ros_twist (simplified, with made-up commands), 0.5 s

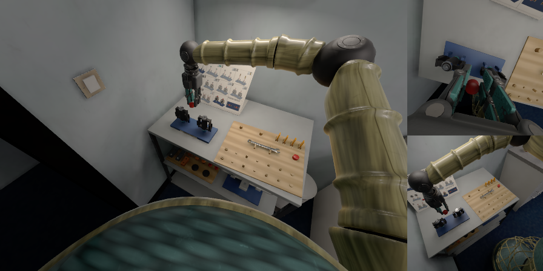R 734 228 203, -2 -1 -100, -25 -97 2, 28. Camera 125 19 683, 62 16 -76, 25 -97 0

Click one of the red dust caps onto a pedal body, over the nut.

twist: {linear: {x: 0.048, y: 0.130, z: -0.019}, angular: {x: -0.01, y: -0.01, z: -0.03}}
gripper: {position: 0.017}
